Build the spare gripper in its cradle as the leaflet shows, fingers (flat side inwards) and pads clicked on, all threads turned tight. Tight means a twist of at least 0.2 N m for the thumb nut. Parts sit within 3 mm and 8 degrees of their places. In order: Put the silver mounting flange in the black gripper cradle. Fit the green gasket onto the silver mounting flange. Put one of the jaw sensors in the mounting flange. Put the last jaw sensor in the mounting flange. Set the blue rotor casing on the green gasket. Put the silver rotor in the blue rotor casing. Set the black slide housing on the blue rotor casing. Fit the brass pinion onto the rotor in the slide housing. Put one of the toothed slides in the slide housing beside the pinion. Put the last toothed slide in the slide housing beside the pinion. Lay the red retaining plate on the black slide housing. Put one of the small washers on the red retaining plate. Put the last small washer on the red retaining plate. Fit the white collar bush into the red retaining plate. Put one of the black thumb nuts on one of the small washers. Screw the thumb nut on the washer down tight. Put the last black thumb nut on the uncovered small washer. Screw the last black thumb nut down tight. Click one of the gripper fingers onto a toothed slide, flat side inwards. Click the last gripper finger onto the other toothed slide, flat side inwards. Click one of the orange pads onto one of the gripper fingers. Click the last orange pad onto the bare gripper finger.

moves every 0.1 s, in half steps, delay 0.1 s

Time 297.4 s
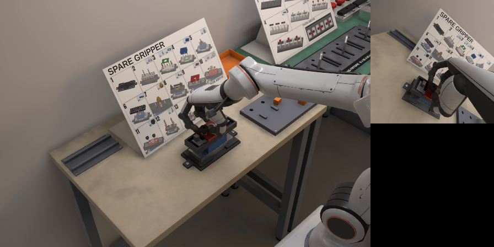C542 R505711478499600501433499574007t508545654i541585657m509563599r486559588l470558579e612632395

Rt506509498i495491497
Rt506506499i496494498
Rt506504499i496496498
Rt507503499i496496498
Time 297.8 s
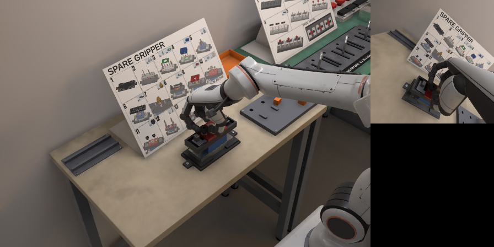C542 R505711478499600501433499575000t511550654i538581656m509563599r486559588l470558579e612632395

Rt508503498i495497497
Rt509503498i494497497
Rt510503498i494496497
Rt509504497i494495497
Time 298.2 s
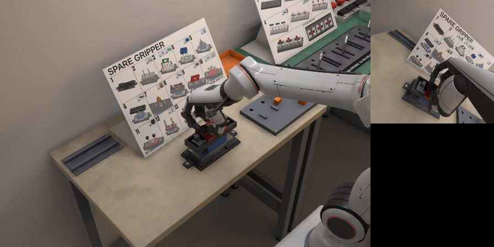C542 R505711478499600501433499574005t516547654i532584656m509563599r486559588l470558579e612632395

Rt508505497i495495497
Rt507506497
Rt503498500i498502500
Rt501495500i499505500
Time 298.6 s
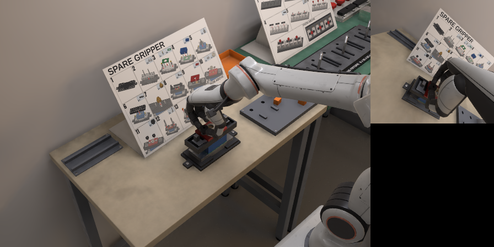C542 R505711478499600501433499574008t524545654i526586656m509563599r486559588l470558579e612632395

Rt500495500i500505500
Rt496496500i504503500
Rt490500500i510499500
Rt486504500i513496500
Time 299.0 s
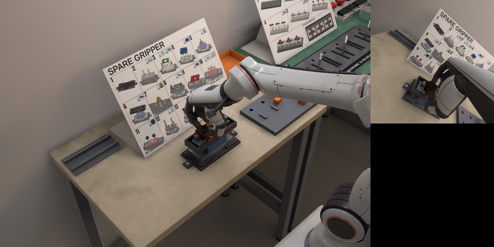C542 R505711478499600501433499574015t523540654i526591656m509563599r486559588l470558579e612632395

Rt487506500i512494500
Rt494507500i505494500
Rt501508499i499492498
Rt506510498i495491497
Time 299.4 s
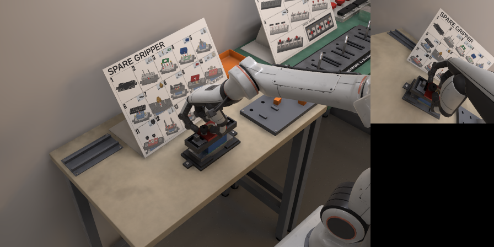C542 R505711478499600501433499574006t508546654i541584656m509563599r486559588l470558579e612632395

Rt507507499i495493498
hold
Rt506503499i496496498
Rt507503498i495496497
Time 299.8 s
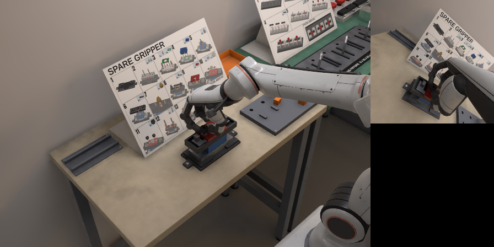C542 R505711478499600501433499574001t512550654i537581656m509563599r486559588l470558579e612632395

Rt509503498i495497497
Rt509503498i494497497
Rt509504497i494496497
Rt509505497i494495497
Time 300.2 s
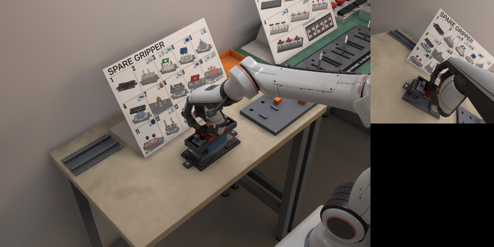C542 R505711478499600501433499574006t517546654i531584656m509563599r486559588l470558579e612632395

Rt508506497
Rt504499500i497501500
Rt502496500i499504500
Rt501494500i500505500
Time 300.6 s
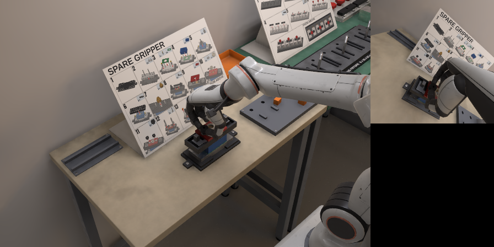C542 R505711478499600501433499574009t524544654i525586656m509563599r486559588l470558579e612632395

Rt498496500i502504500
Rt492499500i507501500
Rt487503500i512497500
Rt486506500i513494500
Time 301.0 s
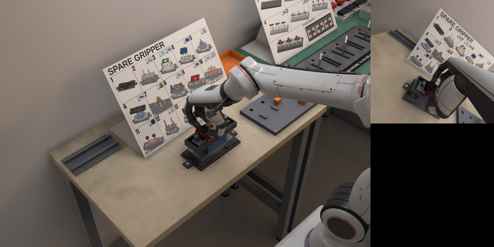C542 R505711478499600501433499574015t519540654i530591657m509563599r486559588l470558579e612632395

Rt491506500i508494500
Rt499507500i502493499
Rt504509499i496492498
Rt506509498i495491497
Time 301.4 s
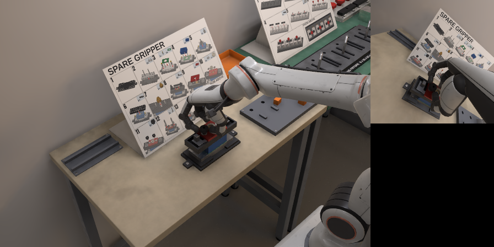C542 R505711478499600501433499574005t508547654i540584656m509563599r486559588l470558579e612632395

Rt506505499i496495498
Ri496496498
Rt507503498i496496498
Rt508503498i495497498
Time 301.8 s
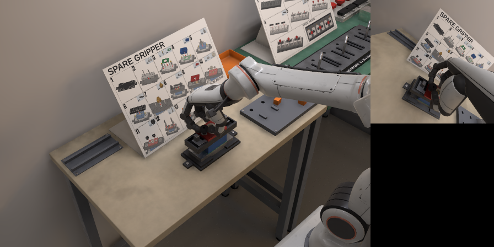C542 R505711478499600501433499574001t512549655i536581656m509563599r486559588l470558579e612632395

Rt509503497i494497497
Rt510504497i494496497
Rt509505497i494495497
Rt509506497i496495497
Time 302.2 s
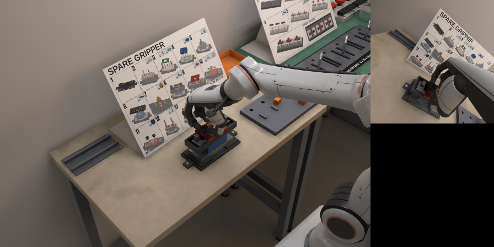C542 R505711478499600501433499574006t519546654i530585657m509563599r486559588l470558579e612632395

hold
Rt503498500i499502500
Rt501495500i499505500
Rt499494500i500505500
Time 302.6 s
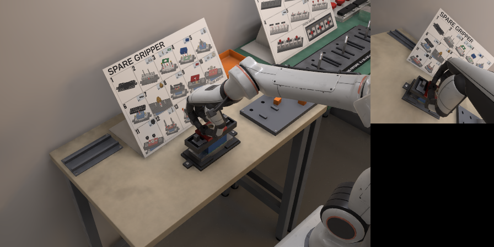C542 R505711478499600501433499574009t525544654i526587656m509563599r486559588l470558579e612632395

Rt495497500i505503500
Rt489501500i511499500
Rt485505500i513495500
Rt488506500i510494500
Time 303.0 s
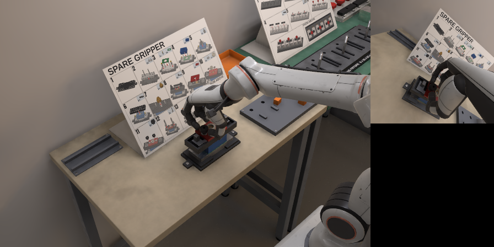C542 R505711478499600501433499574014t517541654i534590657m509563599r486559588l470558579e612632395

Rt495507500i504493500
Rt502508499i498492498
Rt506509498i495491497
Rt507506499
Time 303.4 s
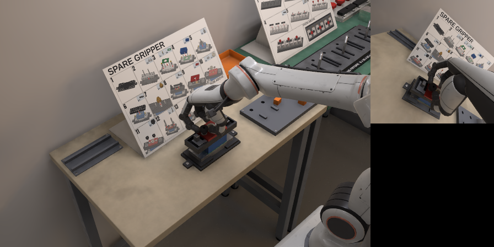C542 R505711478499600501433499574003t509548654i540582656m509563599r486559588l470558579e612632395

Ri496496498
Rt507503499i496496498
Rt508503498i495497497
Rt508503497i494497497
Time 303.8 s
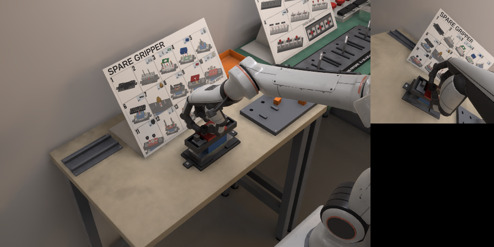C542 R505711478499600501433499574001t512549654i537581656m509563599r486559588l470558579e612632395

Rt509504497i494496497
Rt509504497i494496497
Rt509505498i495495498
Rt508506498
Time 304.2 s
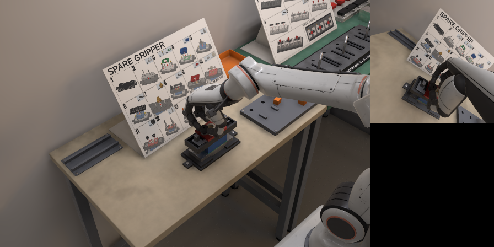C542 R505711478499600501433499574006t519546654i530585656m509563599r486559588l470558579e612632395

Rt503498500i497501500
Rt502496500i499504500
Rt501495500i500505500
Rt497496500i503504500
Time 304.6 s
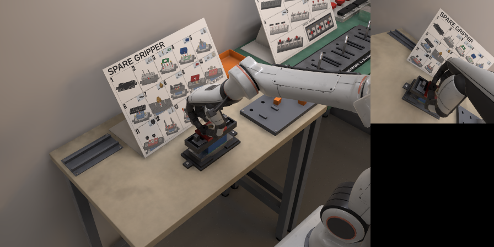C542 R505711478499600501433499574010t524543654i525587657m509563599r486559588l470558579e612632395

Rt491499500i509501500
Rt486503500i513497500
Rt486506500i512494500
Rt492507499i506493499
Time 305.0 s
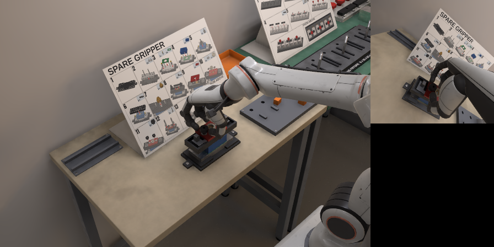C542 R505711478499600501433499574013t513542654i537589657m509563599r486559588l470558579e612632395

Rt500508499i500492498
Rt506509499i496491498
Rt506509499i495492498
Rt506505499i496495498
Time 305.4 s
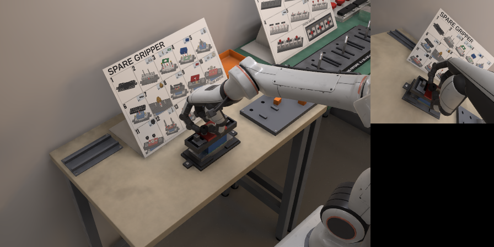C542 R505711478499600501433499574000t511550654i539580656m509563599r486559588l470558579e612632395

Rt506504499i496496498
Rt507503498i495497497
Rt508503498i494497497
Rt509503498i494497497
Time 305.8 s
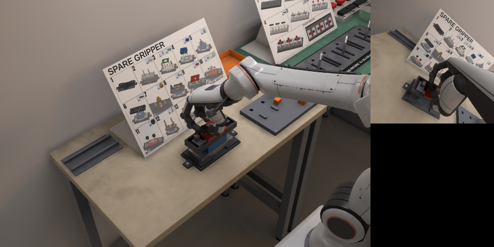C542 R505711478499600501433499574002t513549654i535582657m509563599r486559588l470558579e612632395

Rt510504497i495496497
Rt510505497i495495497
Ri496494497
Rt506506498
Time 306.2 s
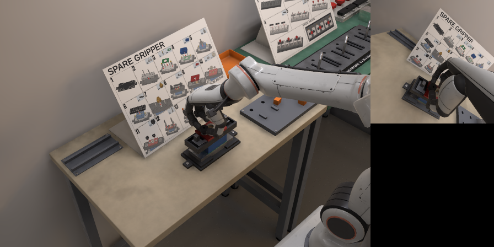C542 R505711478499600501433499574007t522545654i528585656m509563599r486559588l470558579e612632395

Rt502497500i498503500
Rt501494500i499506500
Rt499495500i501505500
R502500500t494497500i507502500
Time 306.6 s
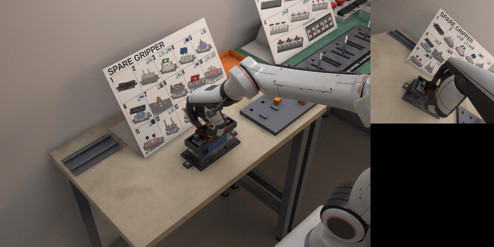C542 R505711478499600501433499574013t524541654i525589656m509563599r486559588l470558579e612632395

Rt488502500i512498500
Rt485505500i513495500
Rt490507500i509494500
Rt497507499i502493499
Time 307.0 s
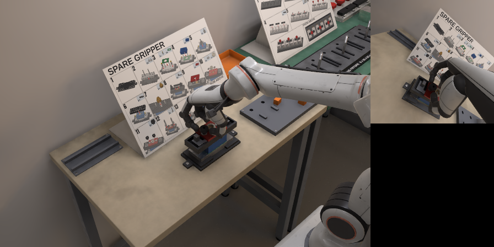C542 R505711478499600501433499574010t510543654i539587657m509563599r486559588l470558579e612632395

Rt504509499i497492498
Rt506509498i495491497
Rt506506499i496494498
Rt505504499i496495498
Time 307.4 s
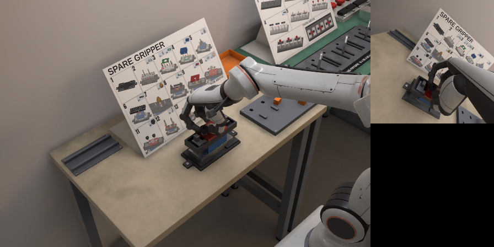C542 R505711478499600501433499574000t511550654i538581656m509563599r486559588l470558579e612632395

Rt506503499i495496498
Rt508503498i495496497
Rt509503498i494496497
Rt509503497i494496497
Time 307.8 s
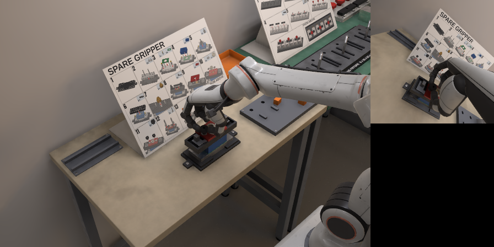C542 R505711478499600501433499574003t514548654i534583657m509563599r486559588l470558579e612632395

Rt509504497i494496497
Rt509505497i496495497
Ri497494498
Rt503498500i498502500
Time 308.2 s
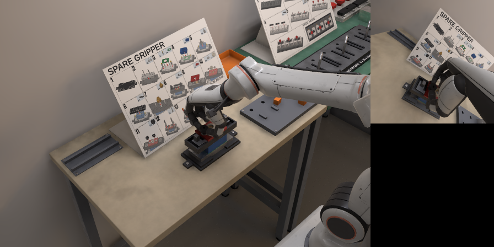C542 R505711478499600501433499574007t523545654i527585656m509563599r486559588l470558579e612632395

Rt501495500i499505500
Rt500495500i500505500
R500500500t496496500i504503500
Rt490500500i509499500
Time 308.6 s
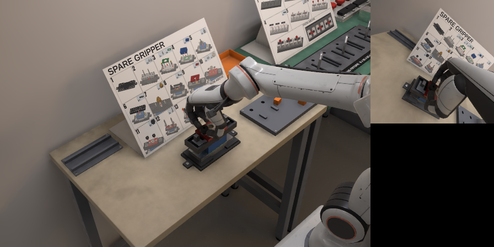C542 R505711478499600501433499574014t524541654i525590657m509563599r486559588l470558579e612632395

Rt486504500i513496500
Rt487506500i512494500
Rt494507500i506494499
Rt501508499i499492498
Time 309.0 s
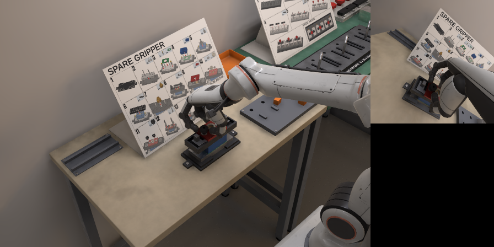C542 R505712478499600501433499574010t510543654i539587657m509563599r486559588l470558579e612632395

Rt506509499i495491498
Rt507507499i495493498
hold
Rt506504499i496496498
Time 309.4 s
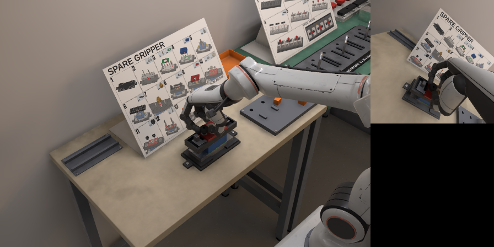C542 R505711478499600501433499574000t511550654i538580656m509563599r486559588l470558579e612632395

Rt507503498i495497497
Rt509503497i494497497
Rt510503497i494497497
Rt510504497i495496497
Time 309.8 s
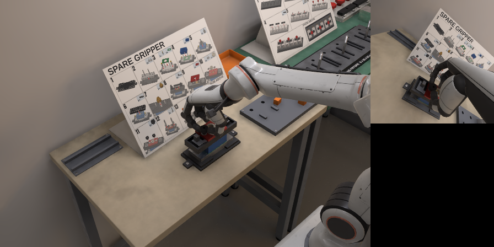C542 R505712478499600501433499574004t516547654i533583656m509563599r486559588l470558579e612632395

Rt509505498i495495498
Rt508506498i496495498
Rt504499500i497501500
Rt502497500i499504500
